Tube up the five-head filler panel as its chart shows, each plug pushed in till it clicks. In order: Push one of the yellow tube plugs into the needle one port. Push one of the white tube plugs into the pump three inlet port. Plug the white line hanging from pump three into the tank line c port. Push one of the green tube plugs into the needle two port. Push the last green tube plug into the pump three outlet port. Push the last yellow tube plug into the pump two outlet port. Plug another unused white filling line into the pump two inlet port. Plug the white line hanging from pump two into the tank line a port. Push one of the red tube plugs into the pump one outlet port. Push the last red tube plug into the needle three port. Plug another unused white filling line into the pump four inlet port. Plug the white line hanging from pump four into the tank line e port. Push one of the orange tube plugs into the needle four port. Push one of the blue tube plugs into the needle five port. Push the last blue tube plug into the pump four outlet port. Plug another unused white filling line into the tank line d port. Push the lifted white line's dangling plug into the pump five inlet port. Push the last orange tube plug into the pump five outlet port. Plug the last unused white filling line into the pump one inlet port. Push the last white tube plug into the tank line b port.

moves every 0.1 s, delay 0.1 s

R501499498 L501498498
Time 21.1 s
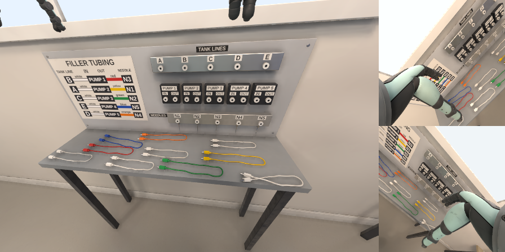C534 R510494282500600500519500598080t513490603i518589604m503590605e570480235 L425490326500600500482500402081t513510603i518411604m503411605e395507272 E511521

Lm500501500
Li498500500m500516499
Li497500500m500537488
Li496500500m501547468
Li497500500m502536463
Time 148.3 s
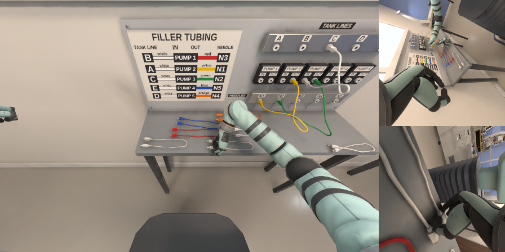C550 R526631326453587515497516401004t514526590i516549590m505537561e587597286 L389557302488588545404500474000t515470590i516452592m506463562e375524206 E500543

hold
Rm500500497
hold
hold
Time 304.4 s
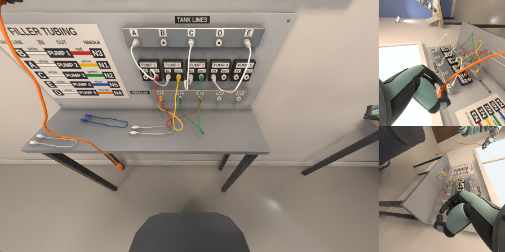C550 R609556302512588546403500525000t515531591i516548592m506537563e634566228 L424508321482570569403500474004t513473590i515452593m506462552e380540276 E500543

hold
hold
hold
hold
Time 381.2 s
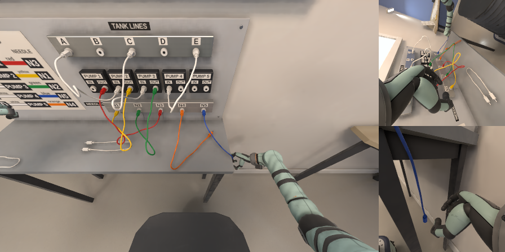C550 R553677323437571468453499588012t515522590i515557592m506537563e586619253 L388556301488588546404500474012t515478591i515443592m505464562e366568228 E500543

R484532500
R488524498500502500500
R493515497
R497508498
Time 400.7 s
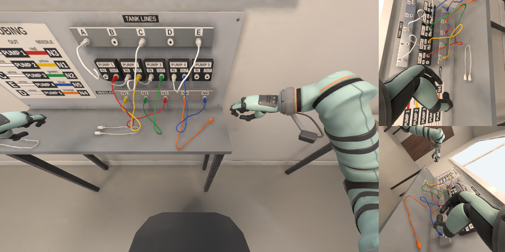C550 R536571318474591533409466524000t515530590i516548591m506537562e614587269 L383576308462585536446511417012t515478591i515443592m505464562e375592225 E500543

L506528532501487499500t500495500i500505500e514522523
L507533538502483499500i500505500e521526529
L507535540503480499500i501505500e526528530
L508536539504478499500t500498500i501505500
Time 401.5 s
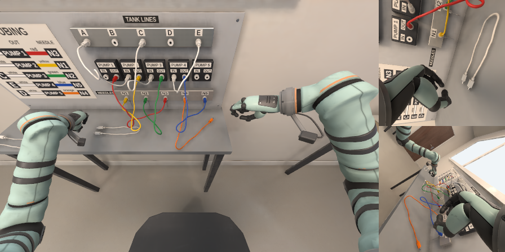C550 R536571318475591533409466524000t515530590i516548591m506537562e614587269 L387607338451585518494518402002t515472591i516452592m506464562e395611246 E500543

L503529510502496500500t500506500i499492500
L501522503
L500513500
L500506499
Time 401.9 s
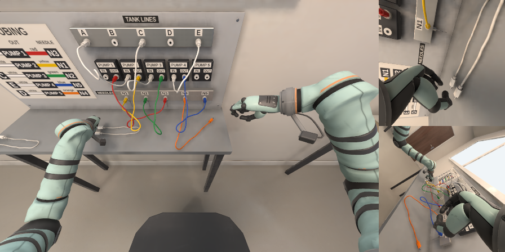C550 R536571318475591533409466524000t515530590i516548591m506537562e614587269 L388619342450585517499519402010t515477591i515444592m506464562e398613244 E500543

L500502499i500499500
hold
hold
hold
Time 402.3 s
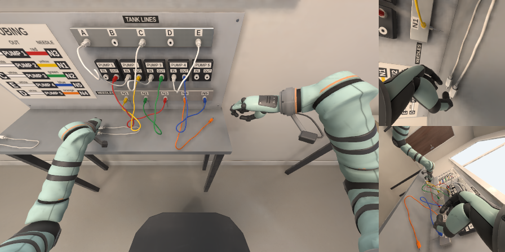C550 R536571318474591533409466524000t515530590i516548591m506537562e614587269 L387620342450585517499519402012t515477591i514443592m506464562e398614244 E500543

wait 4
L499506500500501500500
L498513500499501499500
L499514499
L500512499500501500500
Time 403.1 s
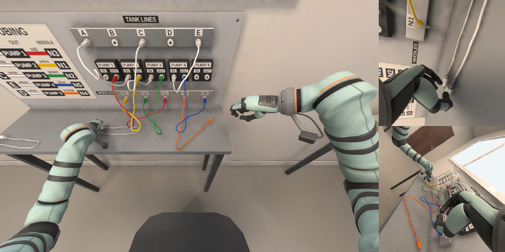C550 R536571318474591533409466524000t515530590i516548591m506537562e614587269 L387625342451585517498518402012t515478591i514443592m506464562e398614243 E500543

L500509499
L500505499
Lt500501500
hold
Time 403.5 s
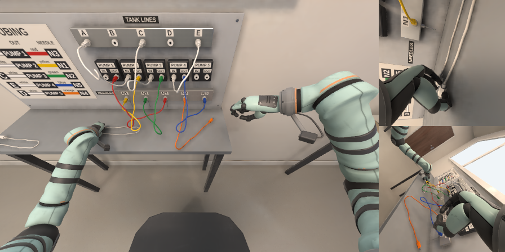C550 R536571318474591533409466524000t515530590i516548591m506537562e613587270 L387628342450585517497518402011t513476590i514443592m506464562e397614242 E500543

hold
Lt502497501i501505500
hold
Li500505500
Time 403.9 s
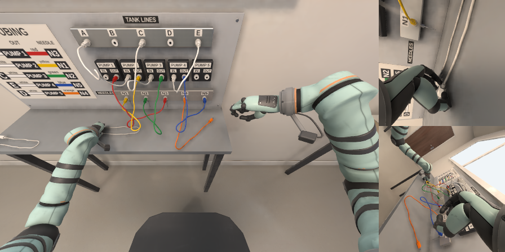C550 R536571318474591533409466524000t515530590i516548591m506537562e613587270 L387628342450585517497518402008t513475589i515446592m506464562e397614242 E500543

Lt501498501i500505500
Lt501498501i500503500
Lt501501500i500502498
Lt502496498i501507496m500500498
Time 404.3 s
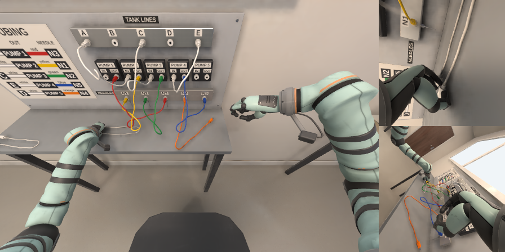C550 R536571318474591533409466524000t515530590i516548591m506537562e613587270 L387628342450585517497518402005t513474590i515449592m506464562e397614242 E500543

Lt502491496i502511494m500500497
Lt503489496i502511494
Lt503488496i503512494m500500497
hold
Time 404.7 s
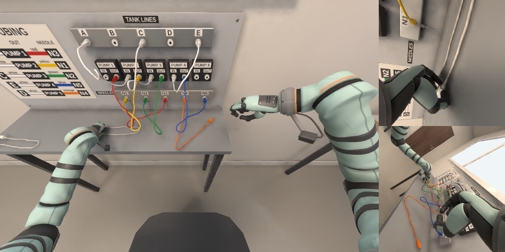C550 R536571318474591533409466524000t515530590i516548591m506537562e613587270 L387628342450585517497518402004t513473589i515450591m506464558e397614242 E500543

Lm500500497
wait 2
L499498499m500500498
L497494499
L494488499t502490496i502511494m500500498
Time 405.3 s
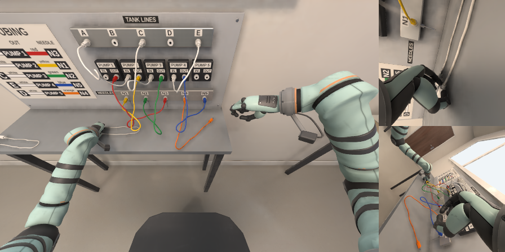C550 R536571318474591533409466524000t515530590i516548591m506537562e613587269 L387628342450585517497518402003t514473590i515450592m506464555e397614242 E500543

L493480498500502500500t501494498i501507497m500499498
L492474496500503501500t501496498i501505497
L490468496500505502500
L490461495499508502500
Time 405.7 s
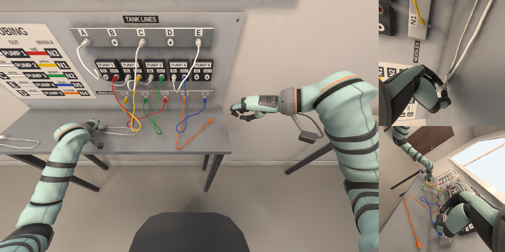C550 R536571318474591533409466524000t515530590i516548591m506537562e614587269 L383619341450585519494518402004t514473590i515450592m506463553e392610242 E500543

L489454495499510503500
L488448494499512504500t500494498i501506497
L490443493499516505500t500493497i501507496
L492439493499519506500t501492497i502508496
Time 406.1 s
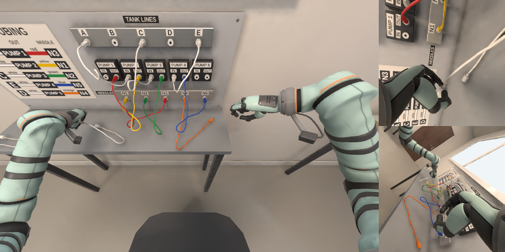C550 R536571318474591533409466524000t515530590i516548591m506537562e614587269 L379598339450582526476516404005t514474590i515451592m506463553e381598243 E500543

L493436492499521506500t501490496i502510495
L495435492500523507500t501489495i502511494e478460503
L498435492501524508500t502488495i502512493e484463506
L502436492502525507500e487463507
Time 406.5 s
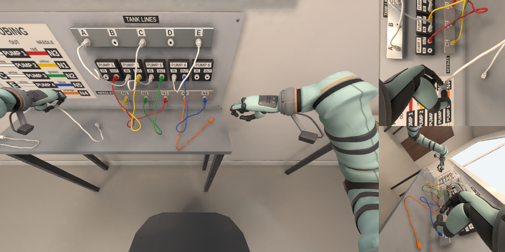C550 R536571318474591533409466524000t515530590i516548591m506537562e614587269 L376571337452577542445511417004t514473590i515451592m506463553e371580244 E500543

L506436491502525507500t502487494i503513492e490462508
L510438491503525507500e493462511
L515441491504524506500e496464512
L522445491504522505500
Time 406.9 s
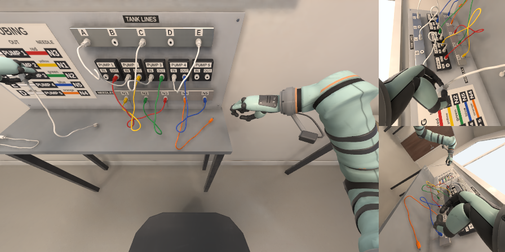C550 R536571318475591533409466524000t515530590i516548591m506537562e614587269 L380544334464570561417506444003t514473590i515451592m506463553e367563248 E500543

R497501498495502501500t500494500i499506500 L529450492504519505500
R491506497485506504500t500491501i499509500 L535456492504516504500
R488508497478508507500 L542462492503514502500
R488508497476509508500t499496500 L548468492503512502500
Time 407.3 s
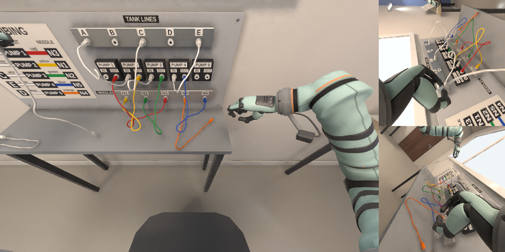C550 R533573317473594521412467534009t515524591i515554591m506537562e614585271 L394523331477565573405501469003t514473590i515451592m506463553e368547251 E500543

R490507497476509510500e496502503 L554474493503509501500e507477514
R491506497477510512500e495509499 L559480494502506500500e509480519
R491506497479510513500 L563485494501504500500e512481524
R491507497480510514500 L565489494501503500500e515485530
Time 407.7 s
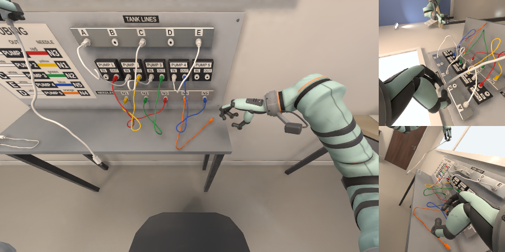C550 R528577315459591492424471558012t514522591i515557591m506537562e612587271 L418513329484562577402500480003t514473590i515451592m506463553e371536258 E500543

R490507496481510515500 L566492495
R489507496483510516500 L564494495
R491506497488508513500 L560495495
R494504497493504508500 L554495495
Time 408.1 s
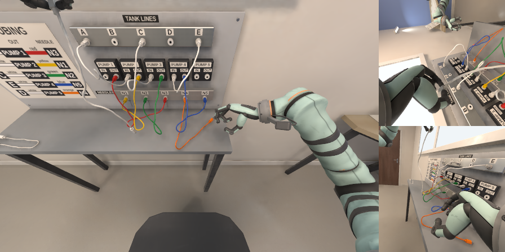C550 R522580313438575476440474576012t514522591i515557591m506537562e610595266 L445510327485562577402499481003t514473590i515451592m506463553e381528273 E500543

R497501497497502504500 L547496495
L540497496
R499499499 L533497497
L525497497t501489494i502511494
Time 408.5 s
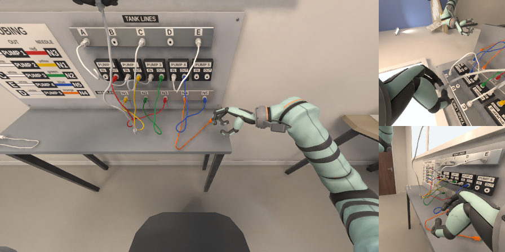C550 R521581313433570475443475578012t514522591i515557591m506537562e609597265 L464509326485562577402499481003t514473590i515451592m506463553e391522282 E500543

L517498497t501490495i502510495
L510498498t500494497i501506497m500499499
L505498498
hold
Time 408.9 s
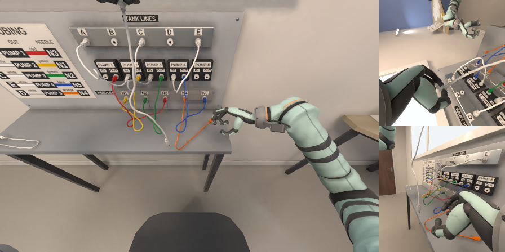C550 R521581313433570475443474578012t514522591i515557591m506537562e609597265 L471508325485562577402500482004t514473590i515451592m506462552e395520284 E500543

hold
L500499499
hold
hold
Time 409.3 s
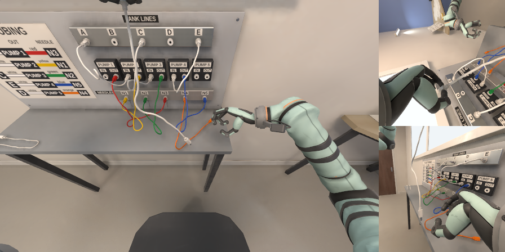C550 R521581313433570475443474578012t514522591i515557591m506537562e609597265 L471509325486562577402500482004t514473590i515451592m506462552e395520285 E500543

hold
R499498498
hold
R499499499
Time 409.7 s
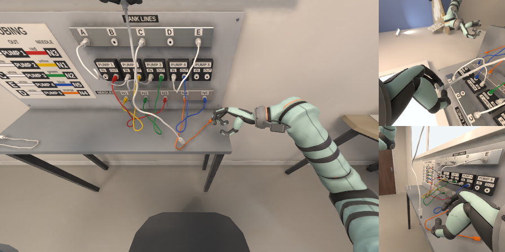C550 R520581313433570475443474578012t514522591i515557591m506537562e609597265 L471509325486562577402500482004t514473590i515451592m506462552e395520285 E500543

hold
hold
hold
hold
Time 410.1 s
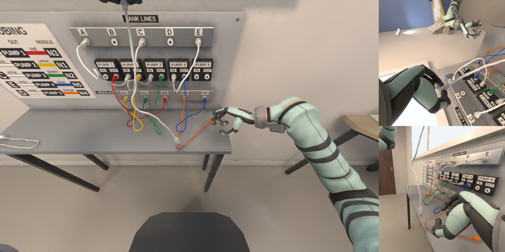C550 R520581313433570475443474578012t514522591i515557591m506537562e609597265 L471509325486562577402500482004t514473590i515451592m506462552e395520285 E500543

hold
hold
hold
hold
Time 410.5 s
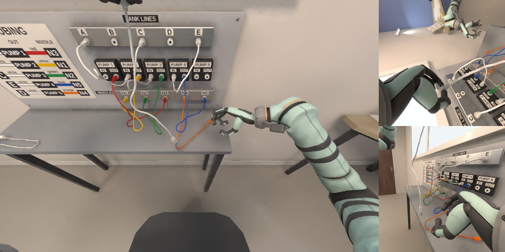C550 R520581313433570475443474578012t514522591i515557591m506537562e609597265 L471509325486562577402500482004t514473590i515451592m506462552e395520285 E500543

hold
hold
hold
hold
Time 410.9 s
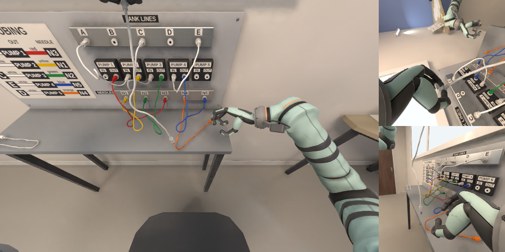C550 R520581313433570475443474578012t514522591i515557591m506537562e609597265 L471509325486562577402500482004t514473590i515451592m506462552e395520285 E500543

hold
hold
hold
hold
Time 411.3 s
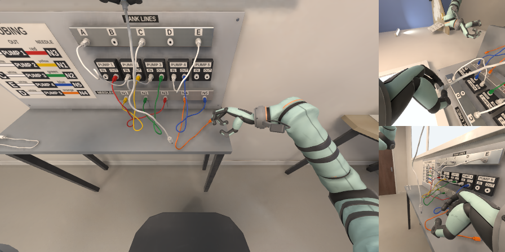C550 R520581313433570475443474578012t514522591i515557591m506537562e609597265 L471509325486562577402500482004t514473590i515451592m506462552e395520285 E500543

hold
hold
hold
hold
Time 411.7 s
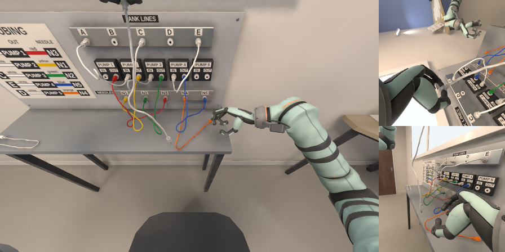C550 R520581313433570475443474578012t514522591i515557591m506537562e609597265 L471509325486562577402500482004t514473590i515451592m506462552e395520285 E500543

hold
hold
hold
hold
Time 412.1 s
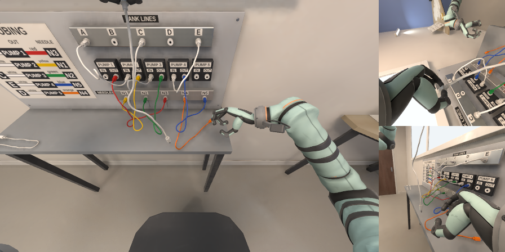C550 R520581313433570475443474578012t514522591i515557591m506537562e609597265 L471509325486562577402500482004t514473590i515451592m506462552e395520285 E500543

hold
hold
hold
hold
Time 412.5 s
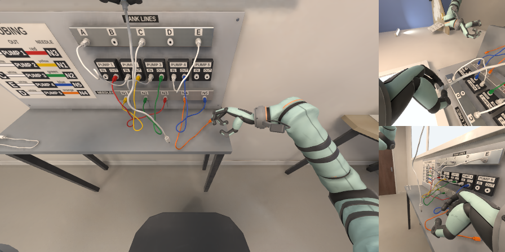C550 R520581313433570475443474578012t514522591i515557591m506537562e609597265 L471509325486562577402500482004t514473590i515451592m506462552e395520285 E500543

hold
hold
hold
hold
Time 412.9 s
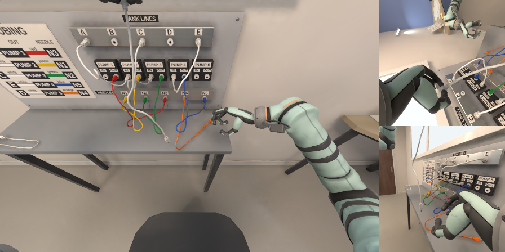C550 R520581313433570475443474578012t514522591i515557591m506537562e609597265 L471509325486562577402500482004t514473590i515451592m506462552e395520285 E500543

hold
hold
R487504502498502499500
R474511507496505498500e482508514
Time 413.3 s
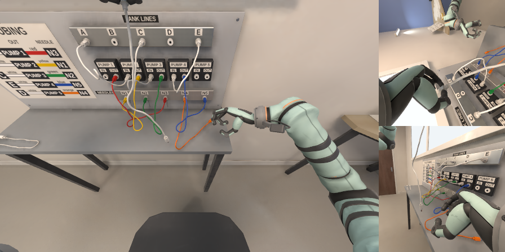C550 R518582313433570475444476579012t514522591i515557591m506537562e607597266 L471509325486562577402500482004t514473590i515451592m506462552e395520285 E500543

R465516510493509498500e474510518
R458519510490512497500e469510520
R455520510490514497500e464511520 Le502504503
R456520508491513497500e462512517
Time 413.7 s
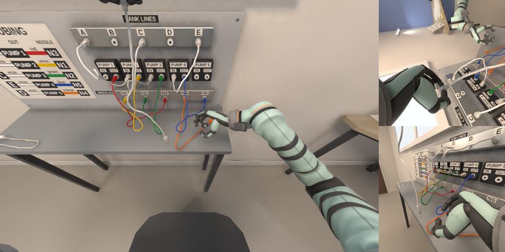C550 R501590318432570476457489589012t514522591i515557591m506537562e595602274 L471509326486562577402500482004t514473590i515451592m506462552e395521285 E500543

R461518504493510498500
R467515501496506499500
R475512498498503500500 L501498498
R483509496
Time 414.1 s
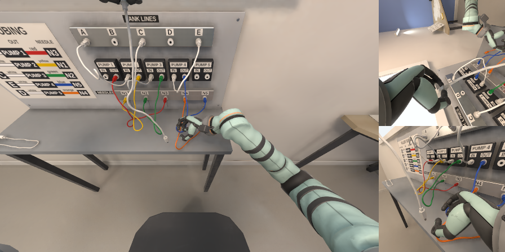C550 R486598319431569477465497594012t514522591i515557591m506537562e582606278 L471509325486562577402500482004t514473590i515451592m506462552e396521285 E500543

R491504496
R496501497
R499500499
hold
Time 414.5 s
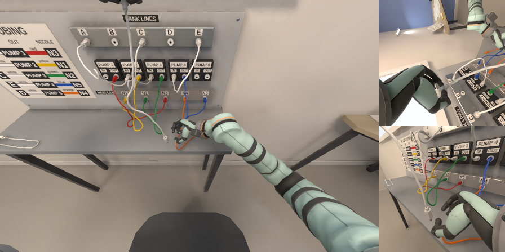C550 R484600319431569477466497594012t514522591i515557591m506537562e579607277 L471509325486562577402500482004t514473590i515451592m506462552e395521285 E500543

R500499499
hold
R499498498
R492499497501500501500
R485500495502500502500
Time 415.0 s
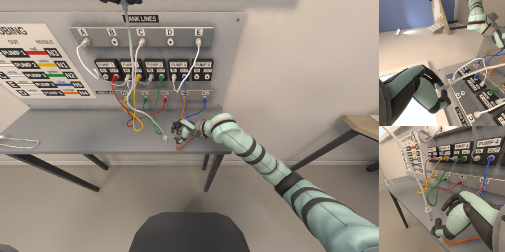C550 R482600318431569477466497594012t514522591i515557591m506537562e578608277 L471509325486562577402500482004t514473590i515451592m506462552e395521285 E500543

R485500494
R488500494
R491500496
R494499497
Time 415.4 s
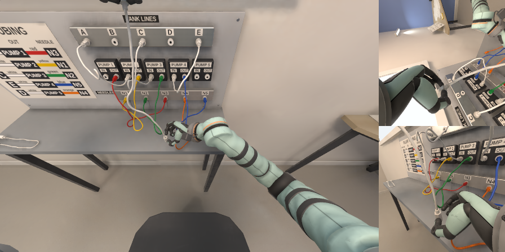C550 R476600316430568478466495594012t514522591i515557591m506537562e574610277 L471509325486562577402500482004t514473590i515451592m506462552e396521285 E500543

hold
R500499498
Rt501503500i500497500
Rt500505500i500495500
hold
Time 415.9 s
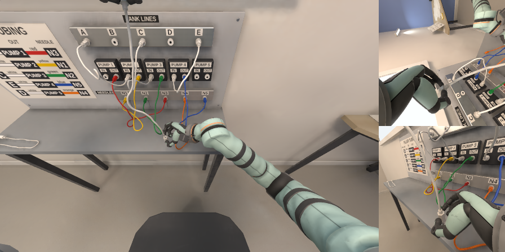C550 R475601316430568478466495594010t514523591i515556591m506537562e573610277 L471509325486562577402500482004t514473590i515451592m506462552e395521285 E500543

Rt500503500i500495500
Ri501495500
Ri501495500
Rt500500499i500498499
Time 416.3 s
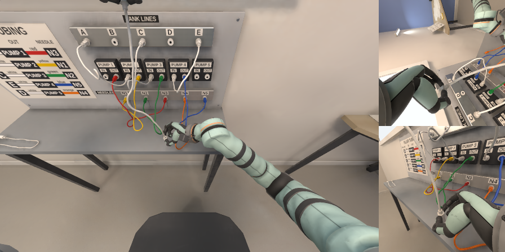C550 R475601316430568478466495594004t514526591i515550592m506537562e573610277 L471509325486562577402500482004t514473590i515451592m506462552e395521285 E500543

Rt501506496i501495496m500500498
Rt502511494i502491494m500500497
Rt502511494i502490494
Rt502513494i502488494m500500497
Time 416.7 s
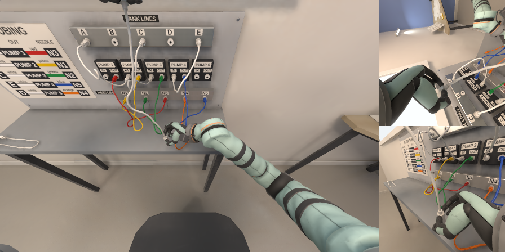C550 R475601316430568478466495594004t515527590i516549591m506537560e573610277 L471509325486562577402500482004t514473590i515451592m506462552e395521285 E500543

hold
Rt501513494m500500497
hold
hold
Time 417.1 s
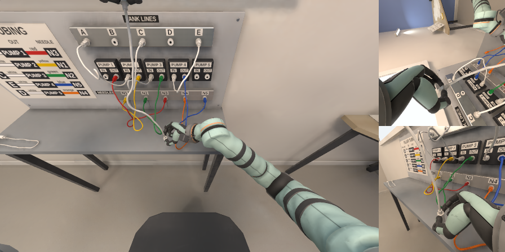C550 R475601316430568478466495594004t515527590i515549592m506537557e573610277 L471509325486562577402500482004t514473590i515451592m506462552e395521285 E500543

R509493495m500500498 L503505499499501499500
R519487491 L506512499497502498500
R529482489502496496500 L507514500495502497500
R536477490505492492500m500500498e532478511 L507514501494502497500
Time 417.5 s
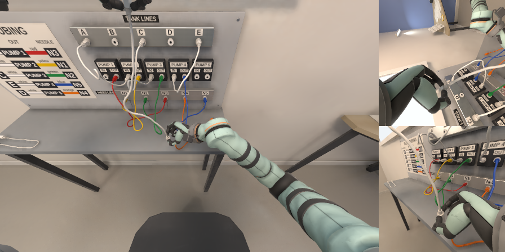C550 R481597314431569478465495594003t515527590i515549592m506537555e580607278 L473512326489564576401502484004t514473590i515451592m506462552e395524286 E500543

R540475493508487488500e536468515 L507514503494503496500
R542476498511484486500e537460516 L506513505494503496500
R542477504513482484500e534459513 L504513507493503496500
R540479509514482484500e528463510 L504512507492504496500
